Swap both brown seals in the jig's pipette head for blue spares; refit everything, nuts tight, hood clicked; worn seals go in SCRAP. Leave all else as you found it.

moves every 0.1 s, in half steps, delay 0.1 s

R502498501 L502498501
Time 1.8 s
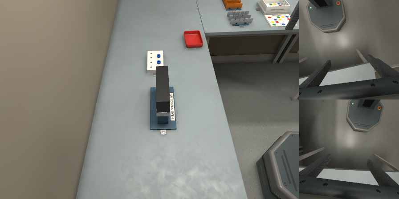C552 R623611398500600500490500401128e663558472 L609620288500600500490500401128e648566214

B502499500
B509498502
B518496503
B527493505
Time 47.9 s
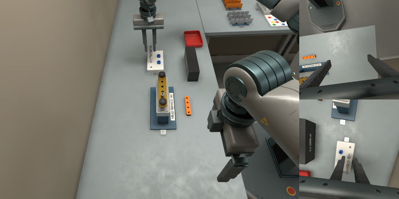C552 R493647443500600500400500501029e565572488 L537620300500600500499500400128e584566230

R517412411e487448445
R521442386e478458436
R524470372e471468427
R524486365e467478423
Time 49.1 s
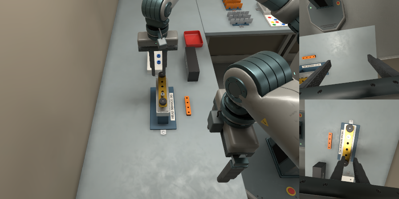C552 R502635384500600501400500501029e554560454 L537620300500600500499500400128e583566230

R521538395
R512556432
R507556465
R506538489
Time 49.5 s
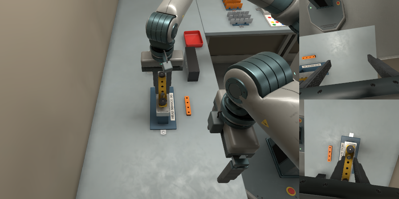C552 R505642368500600501400500501029e550562440 L537620300500600500499500400128e583566230

R503516499
hold
hold
hold
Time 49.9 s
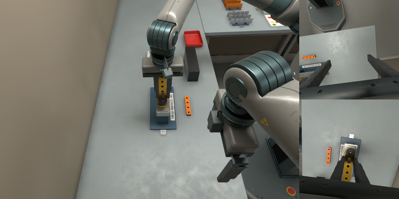C552 R505646367500600500400500501029e549564439 L537620300500600500499500400128e583566230

hold
hold
R503498504
hold
R503498504
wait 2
R501498503500500500472
hold
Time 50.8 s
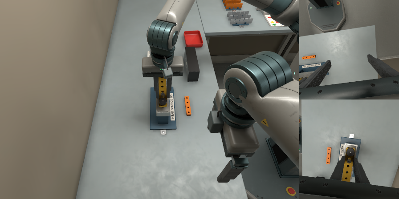C552 R505646367500600500400500501029e549564439 L537620300500600500499500400128e583566230

hold
hold
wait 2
R504462502
R504426502e515466492
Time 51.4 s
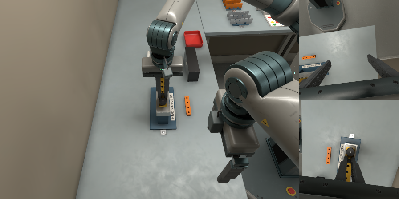C552 R505645368501600500400501501014e549564439 L537620300500600500499500400128e583566230

R504386502499500502500
R503370506
R498372533
R490396568
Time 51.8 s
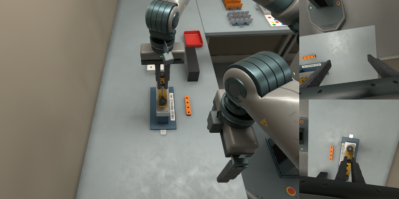C552 R505629368500600500400500501014e552558439 L537620300500600500499500400128e584566230

R482446604
R478482627e517502582
R476496640
R477498642
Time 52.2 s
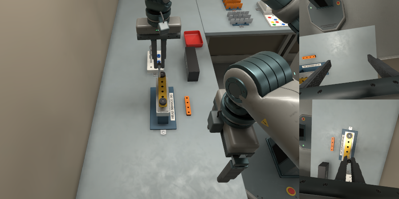C552 R502620384500600500400500501014e556554449 L537620300500600500499500400128e583566230

R477500642
R477504642
R477516642e520524579
R479528639
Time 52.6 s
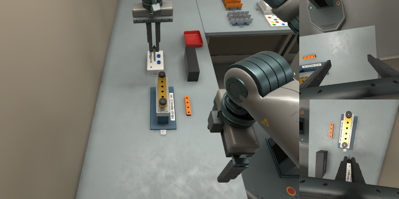C552 R497620407500600500400500501014e559556464 L537620300500600500499500400128e584566230

R480550628
R482572616
R485598594
R489614574
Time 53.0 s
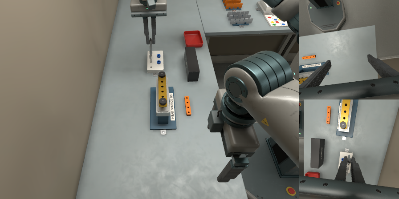C552 R494629428500600500400500501014e563562477 L537620300500600500499500400128e584566230

R494622549e492560532
R497620530e489556521
R500604513e489548512
R502582505e488540505
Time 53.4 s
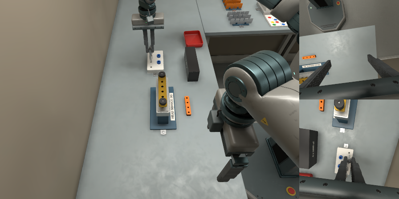C552 R492649436500600500400500501014e563572484 L537620300500600500499500400128e584566230

R502548501
R503522499
hold
hold
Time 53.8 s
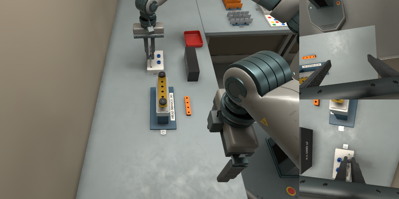C552 R492658437500600500400500501014e562576486 L537620300500600500499500400128e584566230

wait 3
R503498499
hold
hold
R501502498
R501510498
R503526499
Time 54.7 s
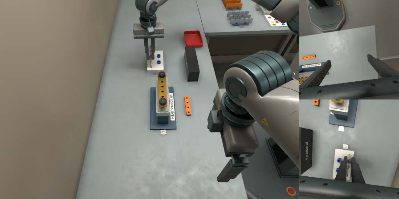C552 R492658436500600500400500501014e561576485 L537620300500600500499500400128e584566230

R502538501
R502534501
hold
hold
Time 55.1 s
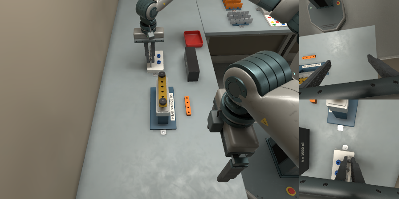C552 R492664436500600500400500501014e561579485 L537620300500600500499500400128e584566230

hold
hold
R503498499500500500527
hold
hold
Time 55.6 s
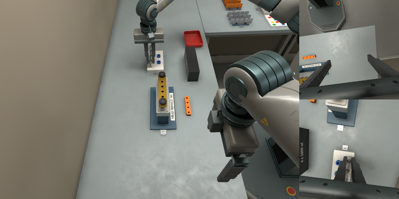C552 R492664436500600500400500501031e560580486 L537620300500600500499500400128e584566230

hold
R502496501
R502492501
R502474501500506500500
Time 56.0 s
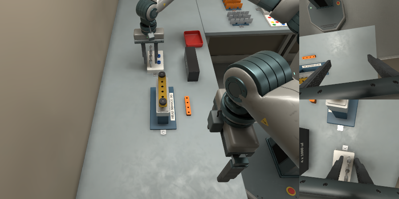C552 R492664436500600500400500501041e560579485 L537620300500600500499500400128e584566230

R502444501500514500500
R504418497500542500500
R504404493500584500500e509442480
R508408486500620500500e508436473
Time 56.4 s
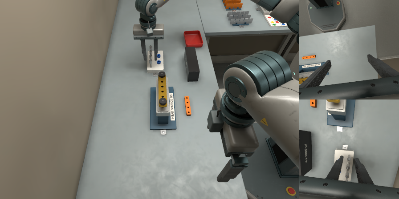C552 R492657436500600500400500509041e561576485 L537620300500600500499500400128e584566230

R508418477500640500500e507434467
R513430468500644500500
R515440460500644500500
R517450452500642500500
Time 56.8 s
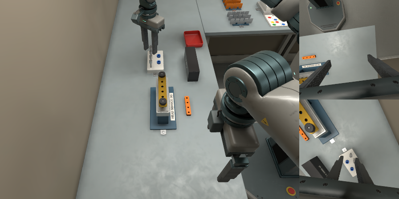C552 R493643433500600500431500572041e563565481 L537620300500600500499500400128e584566230

R520462443500640500500e501446448
R522470435500640500500e501442439
R525480425500640500500
R528486420500640500500
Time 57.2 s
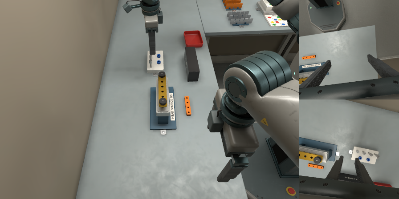C552 R496637424500600500504500600041e564556474 L537620300500600500499500400128e583566230

R529492413500640500500
R531496410500640500500
R531500410498642499500e503448406
R531502410498644499500
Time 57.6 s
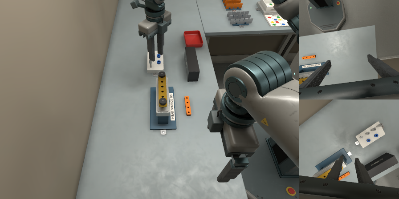C552 R500635410500600500574500567041e565547462 L537620300500600500499500400128e583566230

R526514423498642499500e500466416
R519530444500634500500e487498449
R513548468500606500500e477520476
R508560486500566500500
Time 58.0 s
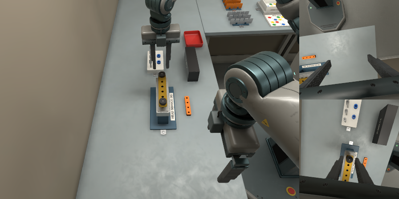C552 R504637396500600500600500493041e566540449 L537620300500600500499500400128e583566230

R505550496
R503532499
hold
hold
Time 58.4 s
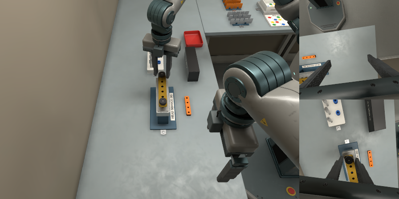C552 R505646395500600500594500465041e563543447 L537620300500600500499500400128e583566230

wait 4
R503498504
hold
hold
R501498503500500500460
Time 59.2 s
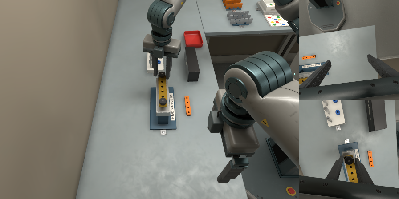C552 R505646395500600500594500465041e563543447 L537620300500600500499500400128e584566230

hold
hold
hold
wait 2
R504498502498450499500e484534530
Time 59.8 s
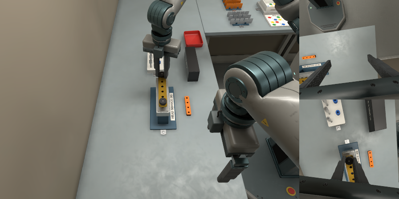C552 R505646395500600500594500465025e563543447 L537620300500600500499500400128e584566230

R504498500498400499500e469568561
R504498502498360499500e463586571
R504498502498346499500
R502498501498344499500
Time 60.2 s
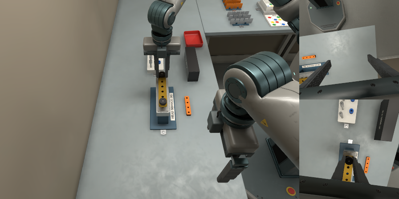C552 R505646395500600500598500518025e558553457 L537620300500600500499500400128e584566230

R502498501498342499500
R502498501500342500500
R502498501500342500500
R502498501500342500500
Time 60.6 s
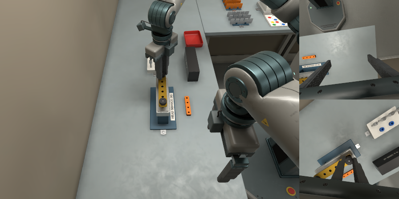C552 R505646395500600500557500582025e556560461 L537620300500600500499500400128e584566230

R502498501500344500500e484540512
R502498501500346500500
R502498501500346500500
R502498501500348500500
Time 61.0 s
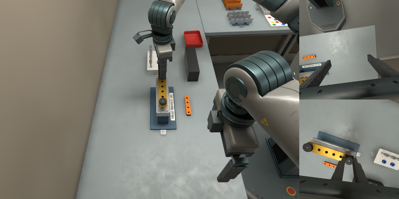C552 R505646395500600500462500593025e554568464 L537620300500600500499500400128e584566230

R502498501500350500500e490534506
R502498501500350500500
R502498501500350500500
R502498501500350500500e490530501
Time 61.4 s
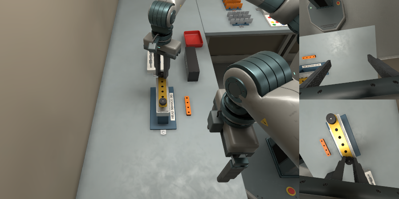C552 R505646395500600500405499532025e552573466 L537620300500600500499500400128e584566230

R503498499500350500500
R503498499500350500500
R503498499500350500500
R503498499500350500500e492522498
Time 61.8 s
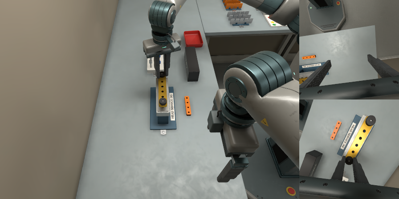C552 R505646395499600500409499459025e551577467 L537620300500600500499500400128e584566230

R503498499500348500500
R503498499500348500500
R503498499500350500500
R504498502502350501500
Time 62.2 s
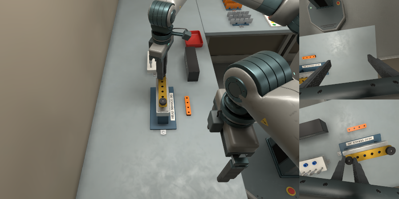C552 R505646395499600499471499404025e551580468 L537620300500600500499500400128e584566230

R504498502502350501500e493520496
R504498502502364501500
R504498502502406501500
hold
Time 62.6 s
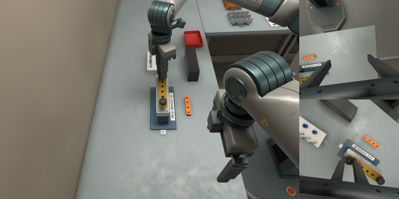C552 R505646395500600499552499415025e550584468 L537620300500600500499500400128e584566230

hold
hold
hold
R504498502500546500511
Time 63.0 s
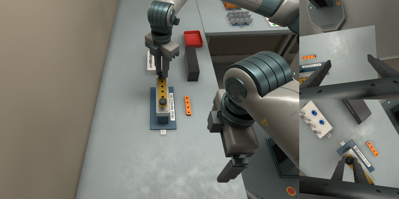C552 R505646395500600500569500428025e549585468 L537620300500600500499500400128e584566230

R504498502500594500500
R502498501500632500500e503480495
R502498501500646500500
R500496500500650500500
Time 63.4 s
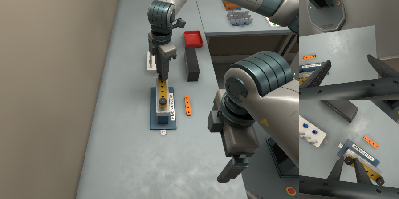C552 R505646395500600500535500406036e550583468 L537620300500600500499500400128e584566230

R502498501500650500500
R502498501500650500500
R504498502500650500500e504478493
R504498502500650500500
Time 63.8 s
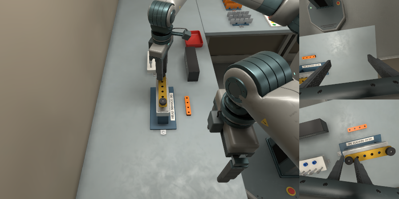C552 R505646395500600500453500412036e551580467 L537620300500600500499500400128e584566230

R502498501500650500500
R502498501500650500500e505474491
R502498501500650500500
R502498501500650500500
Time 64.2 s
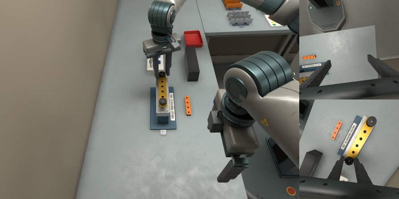C552 R505646395500600500403500477036e551576466 L537620300500600500499500400128e584566230

R504498502500650500500
R502498501500650500500e506472489
R501498503500650500500
R502498501500652500500
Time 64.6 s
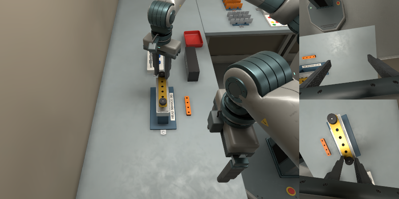C552 R505646395500600500419500559036e553571465 L537620300500600500499500400128e584566230

R502498501500654500500
R502498501500656500500e510466482
R504498502502656501500
R504498502502656501500
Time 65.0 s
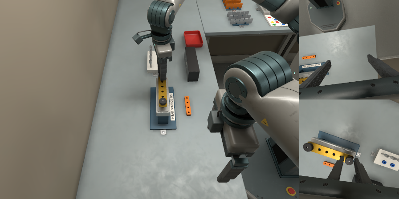C552 R505646395501600500493500600036e554566463 L537620300500600500499500400128e584566230

R504496502500658500500
R501498503500658500500
R502498501500658500500e514458471
R502498501500658500500
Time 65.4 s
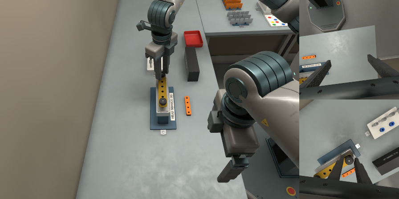C552 R505646395500600500573500568036e556559461 L537620300500600500499500400128e584566230

R502498501500658500500
R502498501500642500500
R502498501500598500500
hold
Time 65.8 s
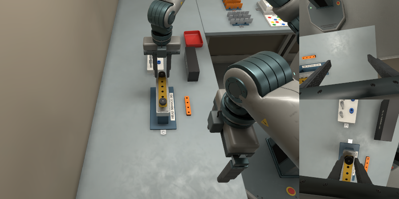C552 R505646395500600500599500487036e559551455 L537620300500600500499500400128e584566230

R501498503500518500500
R503498504
hold
R504498502500498500464
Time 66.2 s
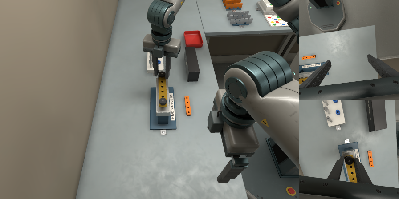C552 R505646395500600500594500465036e560550454 L537620300500600500499500400128e584566230

R502498501500464500500
R502498501500416500500
R502498501500374500500
R502498501500352500500
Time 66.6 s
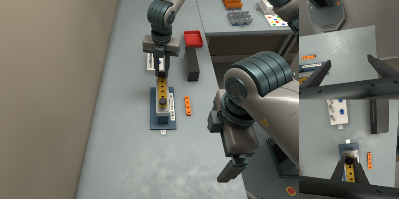C552 R505646395500600500598500481027e559551455 L537620300500600500499500400128e584566230

R502498501500344500500e481546526
R502498501500342500500
R502498501498342499500
R502498501498342499500
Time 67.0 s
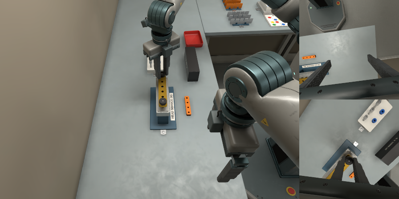C552 R505646395500600501578500562027e557558460 L537620300500600500499500400128e584566230

R502498501498344499500e485542515
R502498501498344499500
R502498501500344500500
R502498501500346500500
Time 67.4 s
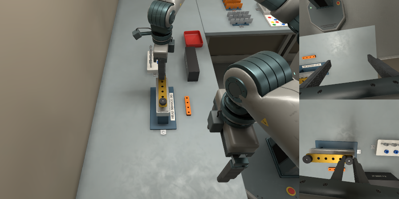C552 R505646395500600501501499600027e554565463 L537620300500600500499500400128e584566230

R502498501500348500500e489536508
R502498501498350499500
R502498501498350499500
R502498501498350499500e490532506
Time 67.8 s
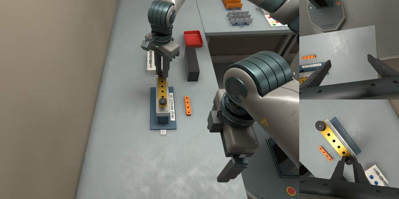C552 R505646395500600501424500565027e553570465 L537620300500600500499500400128e584566230

R502498501498350499500
R502498501498350499500
R502498501500350500500
R502498501500350500500e493526501
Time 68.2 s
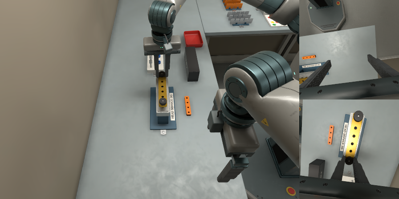C552 R505646395500600500401500486027e552575466 L537620300500600500499500400128e584566230

R502498501500350500500
R502496501500350500500
R502496501500348500500
R502494501500348500500e492524498
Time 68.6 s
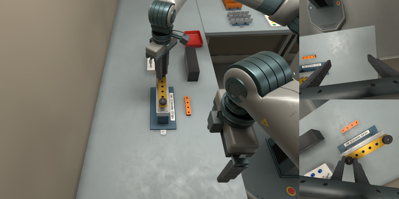C552 R505646395499600500446500416027e551579467 L537620300500600500499500400128e584566230

R502494501500350500500
R502494501500350500500
R502492501500356500500e494516494
R502492501500392500500
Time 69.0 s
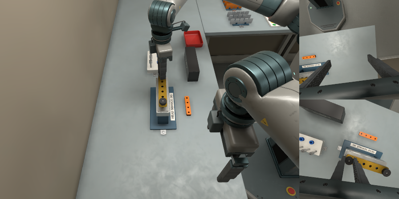C552 R505646395500600500528500404027e550583468 L537620300500600500499500400128e584566230

R502492501500438500500
hold
hold
hold
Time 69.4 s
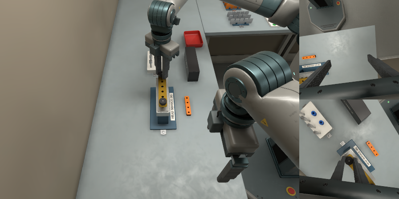C552 R505646395500600500569500427027e549585468 L537620300500600500499500400128e584566230

hold
R502492501500548500510
R502494501500596500500
R502494501500634500500
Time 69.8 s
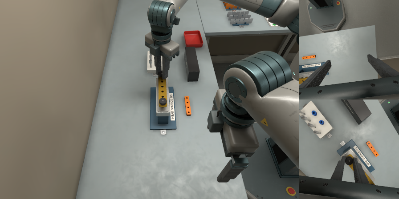C552 R505646395500600500566500425027e549585468 L537620300500600500499500400128e584566230

R502494501500646500500e503478495
R502494501500650500500
R502494501500650500500
R504500502501650498500e504478493
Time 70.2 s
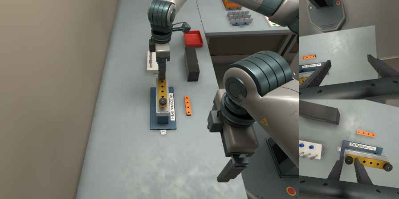C552 R505645395500600499494499400037e550581468 L537620300500600500499500400128e584566230

R504500502500650500500
R504500502500650500500
R504498502500650500500
R502498501500650500500e505476491
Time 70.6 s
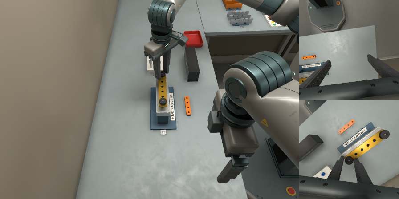C552 R505645395500600500421500439037e551577467 L537620300500600500499500400128e584566230

R502500501500650500500
R502498501500650500500
R504498502500650500500e507474492
R504498502500650500500
